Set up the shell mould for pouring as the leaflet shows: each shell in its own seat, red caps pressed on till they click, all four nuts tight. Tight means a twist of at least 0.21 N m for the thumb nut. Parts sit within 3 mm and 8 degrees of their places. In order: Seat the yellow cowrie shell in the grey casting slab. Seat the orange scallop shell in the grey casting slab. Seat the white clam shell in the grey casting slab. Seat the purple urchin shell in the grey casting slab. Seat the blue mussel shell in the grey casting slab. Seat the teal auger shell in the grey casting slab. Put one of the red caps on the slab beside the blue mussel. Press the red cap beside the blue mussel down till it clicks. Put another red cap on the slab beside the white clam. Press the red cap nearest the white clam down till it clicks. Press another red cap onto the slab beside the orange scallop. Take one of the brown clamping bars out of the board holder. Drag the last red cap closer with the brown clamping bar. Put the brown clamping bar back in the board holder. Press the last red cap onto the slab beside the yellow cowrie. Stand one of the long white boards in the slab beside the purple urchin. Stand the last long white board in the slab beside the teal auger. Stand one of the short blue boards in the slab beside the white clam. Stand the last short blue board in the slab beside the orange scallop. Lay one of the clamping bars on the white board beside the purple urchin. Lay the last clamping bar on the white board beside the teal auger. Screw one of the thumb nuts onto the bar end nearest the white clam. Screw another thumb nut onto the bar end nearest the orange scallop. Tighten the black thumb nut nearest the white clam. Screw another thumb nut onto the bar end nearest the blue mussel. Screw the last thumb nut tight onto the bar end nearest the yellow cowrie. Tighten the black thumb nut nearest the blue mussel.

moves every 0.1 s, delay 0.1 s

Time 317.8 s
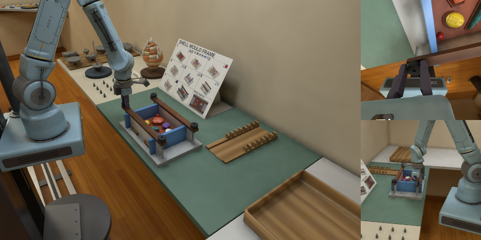C533 R441641487501600500550500413027e402517487

R490500500500519503500
R490500500500518503500
R491500500500511503500
hold
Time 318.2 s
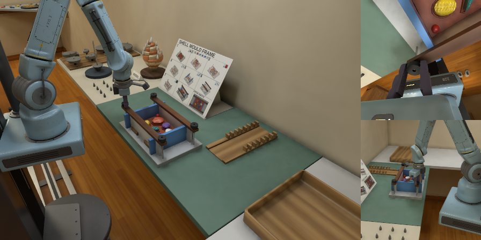C533 R440641486501600500523500403027e401518490

R492500501
hold
R491500501500500502510
R489500501500499503509
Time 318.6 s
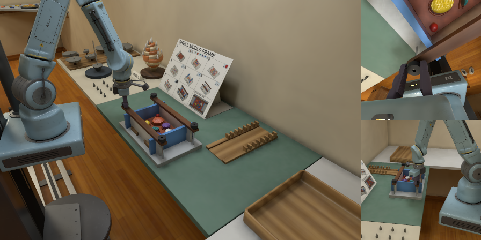C533 R440641486501600500520500402027e400518490

R491500503501495503500
R498499504501475502500e504497489
R502499505502454501500
R505499507502444501500
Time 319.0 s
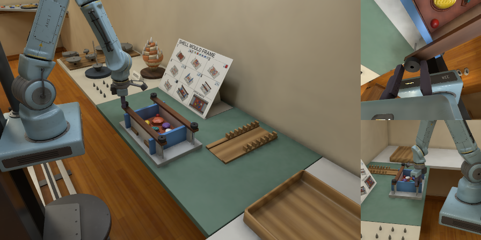C533 R438641485499600499534500406036e401517488

R507499511502441500500
R505499514503440500500
R500499515503442501500
R495499514503441501500
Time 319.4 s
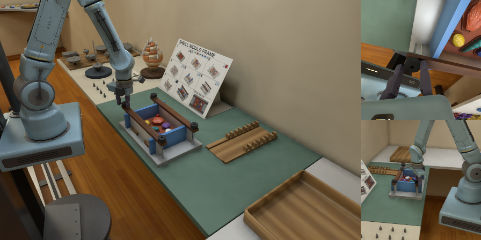C533 R442641487499600499593501464036e405517483

R493499510502441501500
R491499509502441502500
R490499509501442502500
R488499505501442501500e504499484
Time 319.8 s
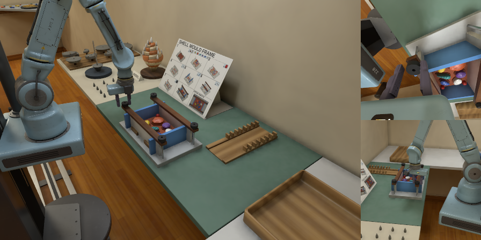C533 R441641492499600500587501549036e407517478

R489499501501447501464e504498483
R494499499501467501500e502499490
R497499499500488501500
hold
